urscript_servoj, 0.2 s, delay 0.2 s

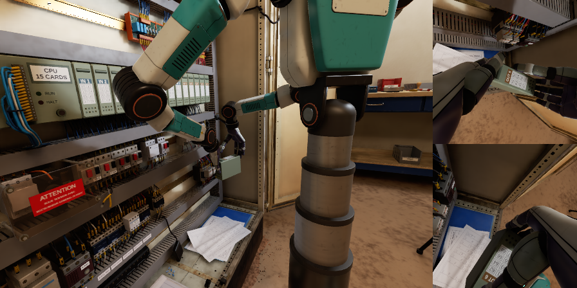R joints 48 -3 -67 52 28 -81 122, 528 75 674, -9 43 -90, 35 -83 -43, 93, tips 15 -10 122, 21 103 119, 4 105 123, -13 105 120, -28 102 98. L joints 19 49 -61 96 -141 16 -52, 437 105 700, 23 -94 -26, -57 -35 74, 26, tips 56 -104 74, 27 -141 91, 6 -149 98, -17 -142 92, -39 -120 81. Torso joints 413. Camera -392 410 971, 93 -27 -24, -29 -95 -5
servoj([0.8317, -0.0549, -1.1700, 0.9076, 0.4817, -1.4129, 2.1359]) # right
rq_move(0) # right
set_thumb([0.015, -0.010, 0.122]) # right
set_index([0.021, 0.103, 0.119]) # right
set_middle([0.004, 0.105, 0.123]) # right
set_ring([-0.013, 0.105, 0.120]) # right
set_little([-0.028, 0.102, 0.098]) # right
servoj([0.3294, 0.8488, -1.0664, 1.6788, -2.4688, 0.2733, -0.9102]) # left
rq_move(184) # left
set_thumb([0.056, -0.104, 0.074]) # left
set_index([0.027, -0.141, 0.091]) # left
set_middle([0.006, -0.149, 0.098]) # left
set_ring([-0.017, -0.142, 0.092]) # left
set_little([-0.039, -0.120, 0.081]) # left
set_torso([0.413])

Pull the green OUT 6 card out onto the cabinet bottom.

servoj([0.7740, -0.0734, -1.0548, 0.9541, 0.3851, -1.4544, 2.0927]) # right
rq_move(22) # right
set_index([0.021, 0.090, 0.122]) # right
set_middle([0.004, 0.084, 0.124]) # right
set_ring([-0.013, 0.102, 0.121]) # right
set_little([-0.028, 0.101, 0.098]) # right
servoj([0.2930, 0.8274, -1.0026, 1.6953, -2.4223, 0.2833, -0.9955]) # left
rq_move(225) # left
set_index([0.033, -0.119, 0.109]) # left
set_middle([0.005, -0.146, 0.101]) # left
set_ring([-0.017, -0.142, 0.093]) # left
set_little([-0.039, -0.121, 0.081]) # left
set_torso([0.381])
